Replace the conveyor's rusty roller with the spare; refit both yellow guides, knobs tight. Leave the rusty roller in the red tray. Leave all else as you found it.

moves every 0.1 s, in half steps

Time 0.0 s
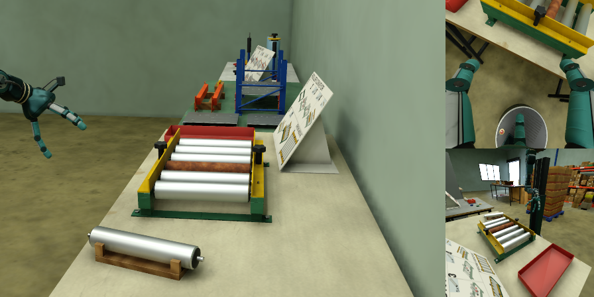C518 R390595568564576513497519402148t500416653i573542653m427542653e322552485

hold
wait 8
R503498499499500497500
R510494495492496491500t500506500i495497500m505497500
R522488491485492482500t500512500i490494500m510494500
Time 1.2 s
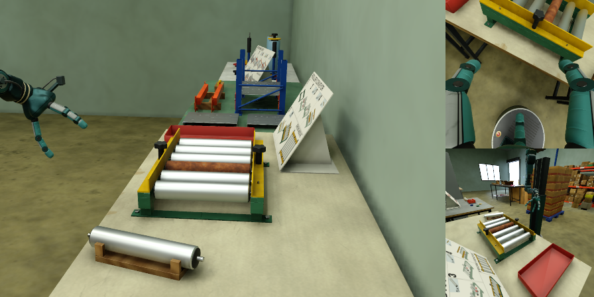C518 R392594567567574511499516401144t500420653i569540653m431540653e322552485

R537478483475488468500t500511500i490494500m510494500
R551470475466486457500t500509500i491495500m509495500
R555462474459484452500t500506500i491495500m509495500
R555458476455482451500t500505500i491495500m509495500
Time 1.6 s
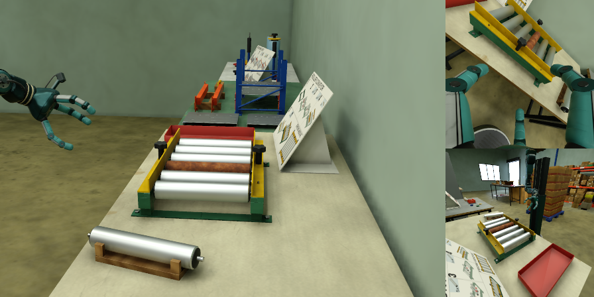C518 R403587562586551503511488401117t500432653i557533653m443533653e322552486

R549456481453482452500t500505500i491495500m509495500
R544456483452482454500t500507500i491495500m509495500
R538458488452484456500t500508500i490494500m510494500
R534460493453484459500t500508500i490494500m510494500
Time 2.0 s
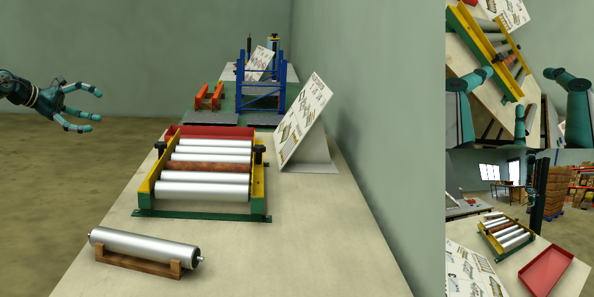C518 R412577559598521502513450414094t500440653i546526653m454526653e322552487

R528460497453484463500t500508500i490494500m510494500
R524462498455486466500t500508500i490494500m510494500
R522466499456486468500t500508500i489494500m511494500
R516472501459486471500t500509500i489494500m511494500
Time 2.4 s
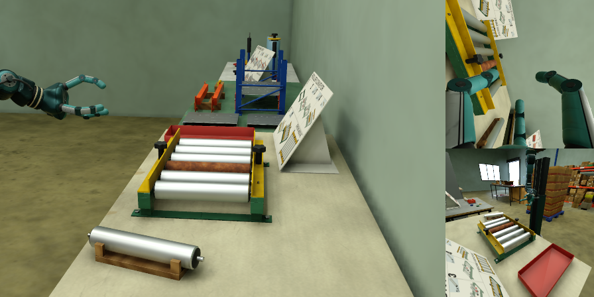C518 R417568559599498510505423437068t500451653i534519653m466519653e322552488

R513474504461488472500t500512500i489493500m511494500
R513478506460490474500t500512500i489493500m511493500
R510482508460490476500t500513499i488493499m512493499
R508484507461490478500t500513499i494497499m506497499
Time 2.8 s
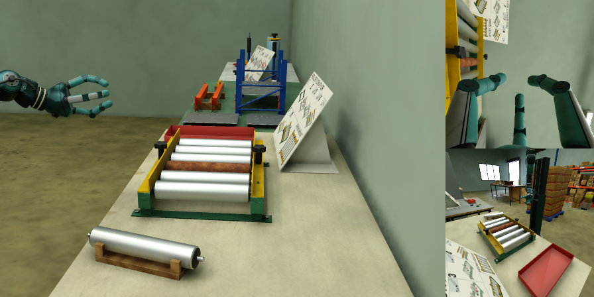C518 R420563561596484521493408462037t500466653i520512653m480512653e323552489

R508486507462490481500t500513500i495497500m505497500
R506488506464490481500t500512500
R506490506464490481500t500502499i494497498m506497498
R506492506464492481500t500511494i482490490m518490490
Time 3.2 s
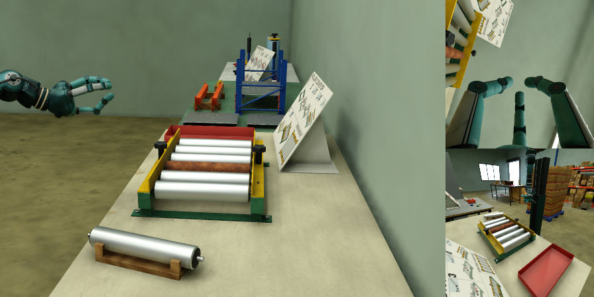C518 R421561562592479533482402488022t500477652i515509652m485509652e323552490

R506496508464492481500t500502500i499499500m501499500
R504498508463492483500t500510498i491495496m509495496
R504500508463492485500t500515494i485491490m515491490
R504500506461492485500t500498502i507504503m493504503
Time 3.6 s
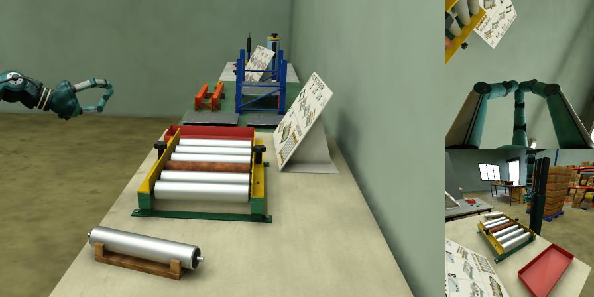C518 R422561564587479545470406513000t500490648i506503647m494503647e323552491

R504504506461492485500
R505506504461494485500
R505510504459494484500
R506512502456492485500
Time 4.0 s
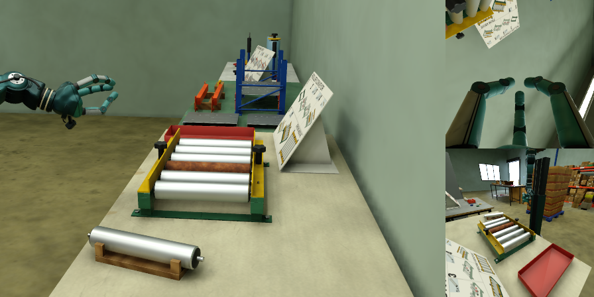C518 R423562566582484556458418538021t500481652i516509652m484509652e324552491

R506514500455492485500
R507516498452492486500
R508520496449492487500
R509524492448492486500
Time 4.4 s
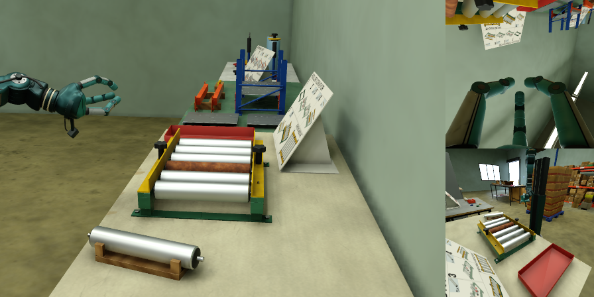C518 R424567565577498564447441561021t500481653i516509652m484509652e324552492

R511528487443494487500
R512530483439494488500
R512532477434494488500
R513534468432494490500
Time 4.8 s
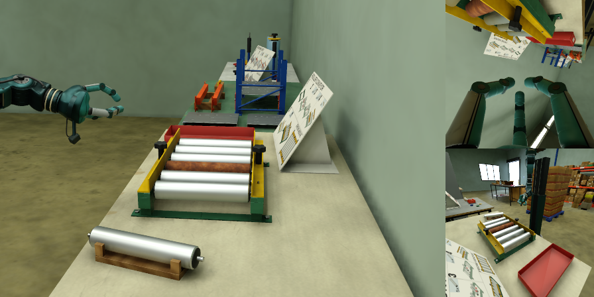C518 R427574561574521563440479577021t500481653i516509652m484509652e325552493

R515534461429494491500
R516534453427496492500
R516532446428498495500
R514528446431498498500
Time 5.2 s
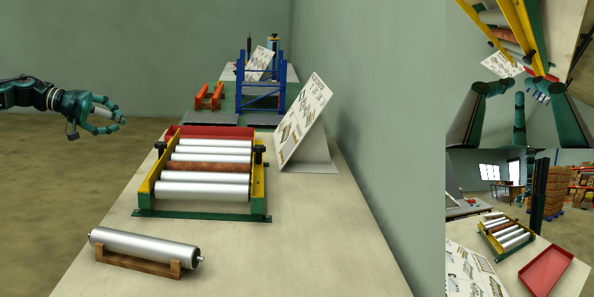C518 R430582550574548547438523574021t500481653i516509652m484509652e325552494

R513522456446498498500
R508514469462500500500
R503508484479500499500
hold
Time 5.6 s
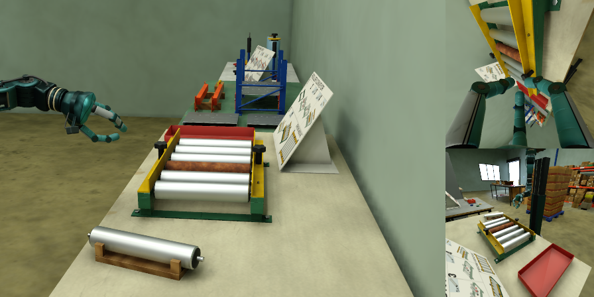C518 R431585544574558535437541566021t500481653i516509652m484509652e326552495

R500500500
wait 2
B500500505
B500500514
R500500500 B500500526
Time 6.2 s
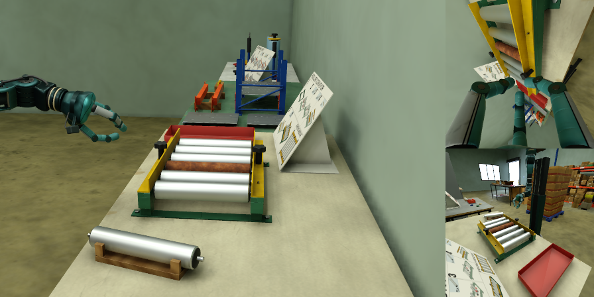C518 R431585545574558535437541566021t500481653i516509652m484509652e326552495

B500500536
R499500502 B500500545
B500500554
R499500502 B500500562
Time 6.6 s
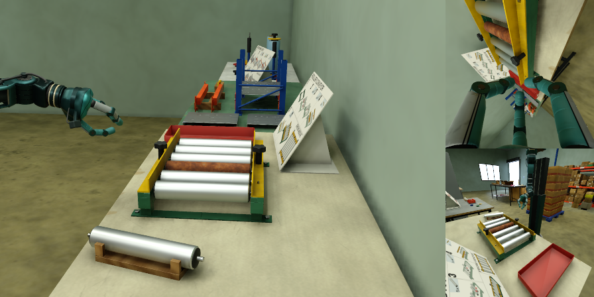C518 R424585562568557545428541556021t500481653i516509652m484509652e327552497

B500500568
B500500573
B500500577
B500500581
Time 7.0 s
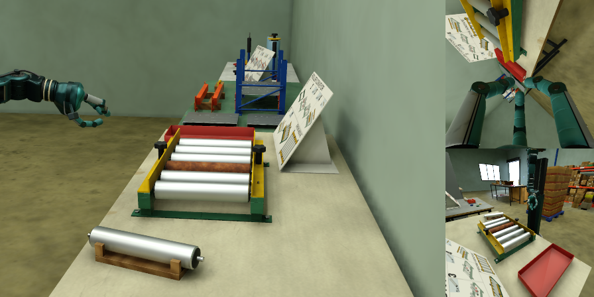C518 R408585585557557559418541540021t500481653i516509652m484509652e327552502

B500500582
B500500582
B500500580
R498500499 B500500577
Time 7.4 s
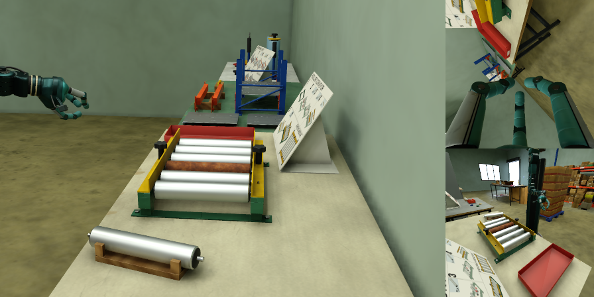C518 R385585607542558570411541519021t500481653i516509652m484509652e326552506

B500500573
R500500500 B500500567
B500500561
B500500553
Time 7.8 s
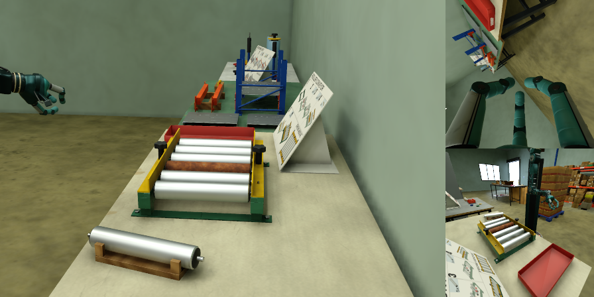C518 R361585620526557577409541501021t500481653i516509652m484509652e324552510

B500500544
R503500499 B500500534
B500500524
B500500514
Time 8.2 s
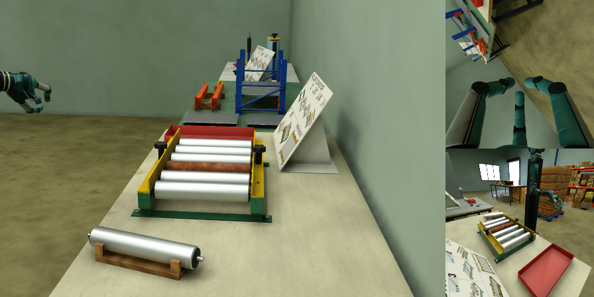C518 R348585625518558580409541491021t500481653i516509652m484509652e323552511

R503500499 B501500505
B507500500
B516500499
B525500500
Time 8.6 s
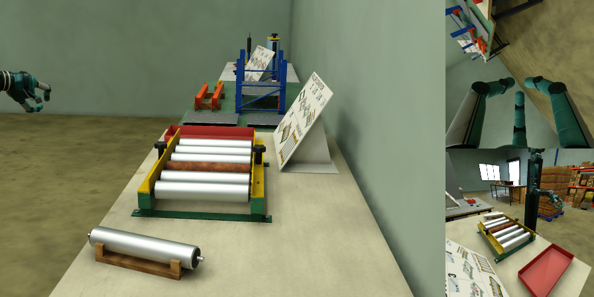C518 R349584626517557580409541490021t500481653i516509652m484509652e326552513

B534500500
B542500499
R503502503 B550500499
B557500500
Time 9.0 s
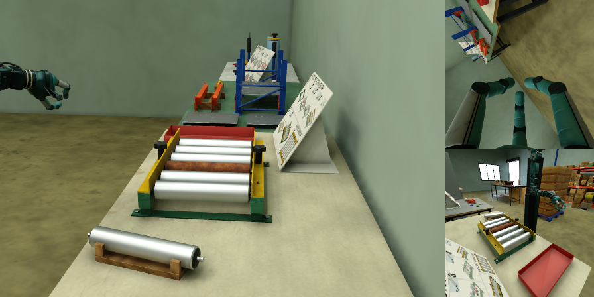C518 R363585638517557580409541490021t500481653i516509652m484509652e339552524

B562500500
B566500499
B569500499
B570500500
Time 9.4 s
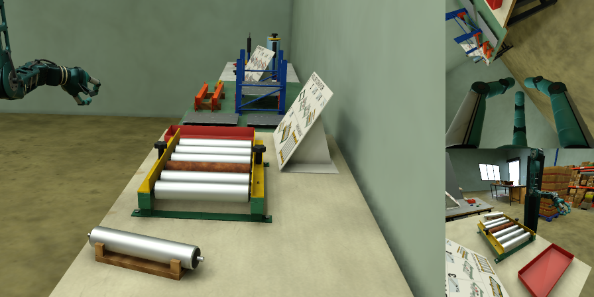C518 R385585656517557580409541490021t500481653i516509652m484509652e360552542

B571500500
B570500500
B567500499
B564500499
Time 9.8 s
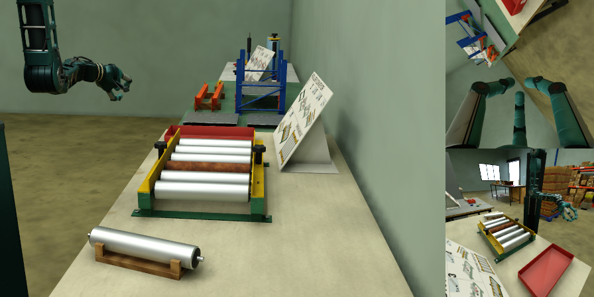C518 R408585675517558580409541490021t500481653i516509652m484509652e383552561

B559500499
B553500500
B546500500
B539500500
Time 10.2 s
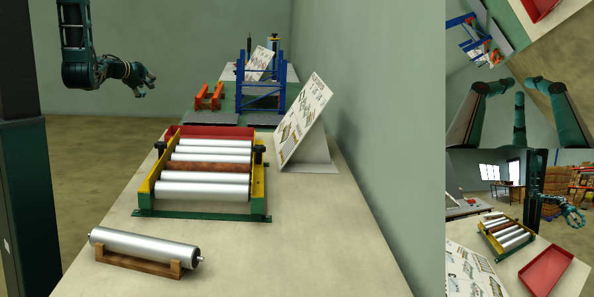C518 R426585690517558580409541490021t500481653i516509652m484509652e401552576

B531500500
B521500500
B511500500
B504500498
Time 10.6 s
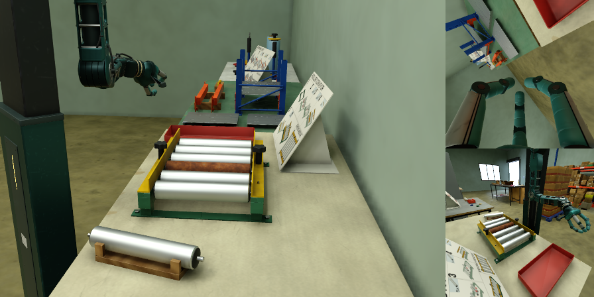C518 R434585696517558580409541490021t500481653i516509652m484509652e409552582

B500500494
B499500486
B500500477
R504500501 B500500468
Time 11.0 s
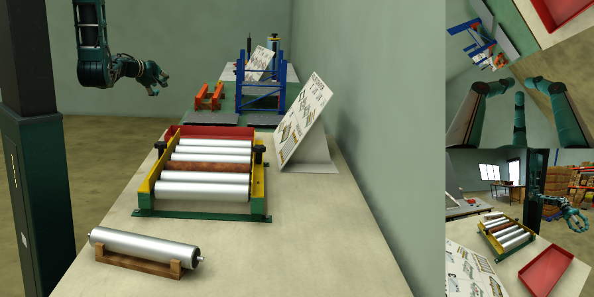C518 R438585694521557579409541494021t500481653i516509652m484509652e409552581

B500500461
B500500454
B500500447
B500500441
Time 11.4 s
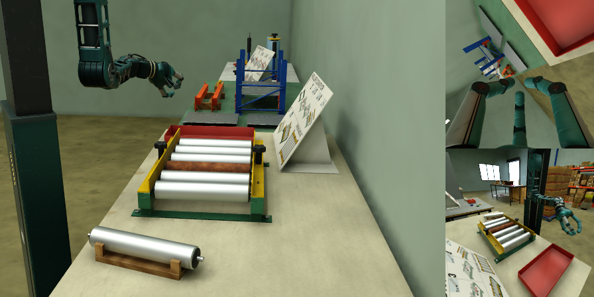C518 R454585687531558576409541506021t500481653i516509652m484509652e410552579

R501500498 B500500435
B500500430
B500500426
B500500423
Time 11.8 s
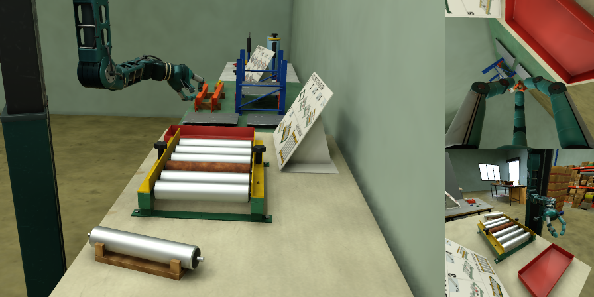C518 R477585672545558568412541524021t500481653i516509652m484509652e412552575

R501500498500502500500 B500500419
B500500417
B500500416
B500500415
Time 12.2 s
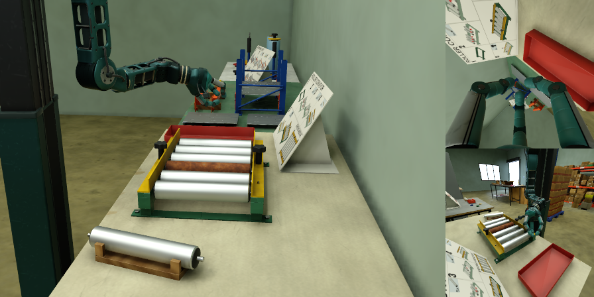C518 R499585649561557555421541545021t500481653i516509652m484509652e412552571

B500500415
B500500416
B500500418
B500500421
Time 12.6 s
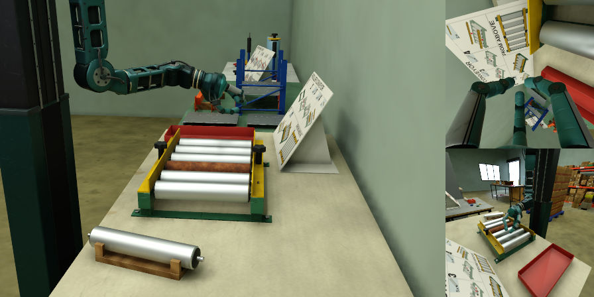C518 R515585620573558538435541564021t500481653i516509652m484509652e412552566

B500500425
B500500429
B500500434
B500500439
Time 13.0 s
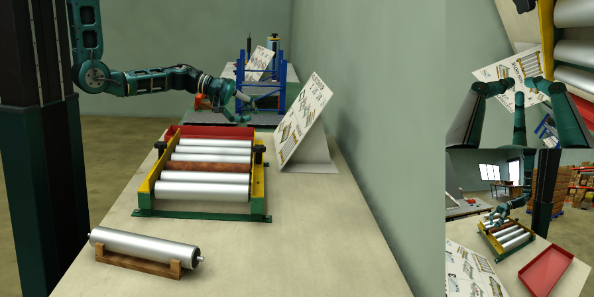C518 R523585593579558522449541576021t500481653i516509652m484509652e410552562

R499500502 B500500446
B500500453
B500500460
B500500467
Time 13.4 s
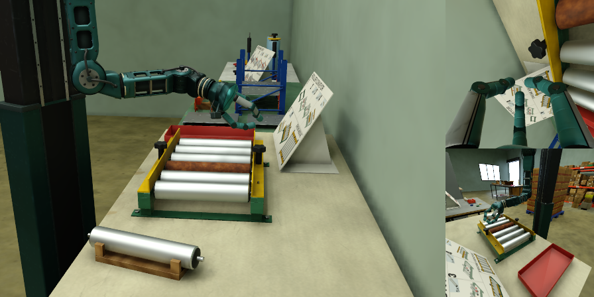C518 R524585574581558510461541583021t500481653i516509652m484509652e409552560

B500500475
B500500483
R501500503500498500500 B500500491
hold
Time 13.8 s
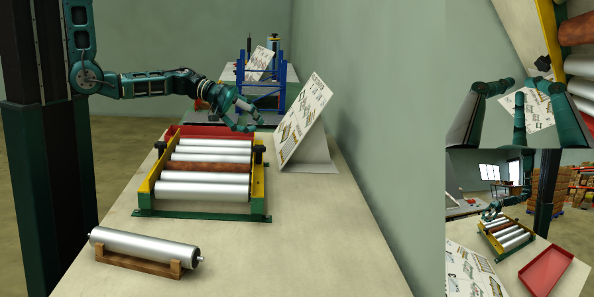C518 R524585567582557506465541584021t500481653i516509652m484509652e409552559

hold
R500500500501502503500
R503502499508506513500
R506506500515514524500
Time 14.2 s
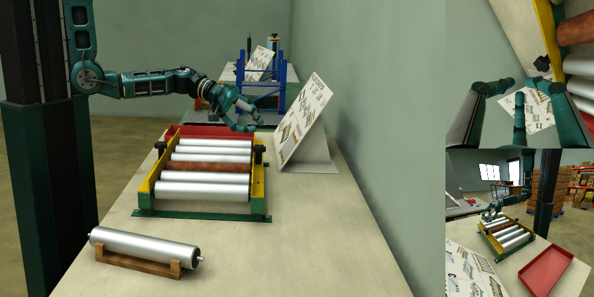C518 R525585567579561506465537586021t500481653i516509652m484509652e410552559

R509510499521522539500
R510514501524528548500
R511514504523532552500
R511516504520534553500
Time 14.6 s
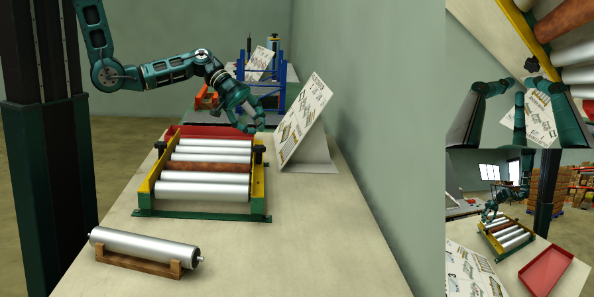C518 R526589567558581504475513596021t500481653i516509652m484509652e425551564

R510516501517538554500
R511514499514540553500
R511516498510540552500
R511518499504540550500
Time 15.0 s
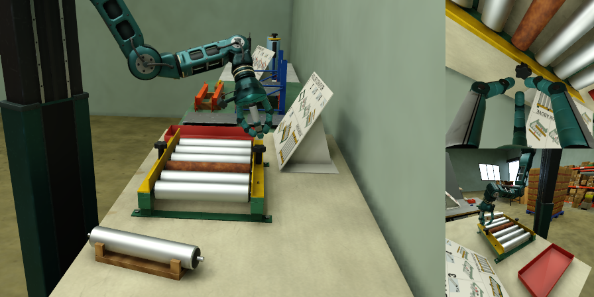C518 R527593567524597502502497600021t500481653i516509652m484509652e450542569

R509514499501534540500
R504510499500524530500
R501508498501514517500
R498502499499506508500
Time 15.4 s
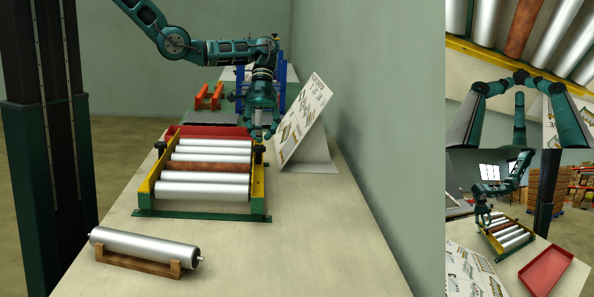C518 R528595567501600501521499598021t500481653i516509652m484509652e467530571

R498500499
R500500500
hold
R500502500500502500500
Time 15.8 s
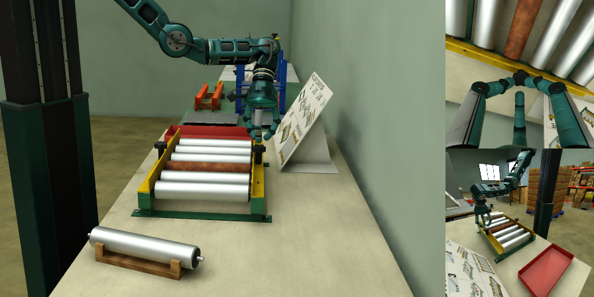C518 R528595567500600500522500598021t500481653i516509652m484509652e468529571

hold
R500500500500500500500
R500502500
R499514502500498500500
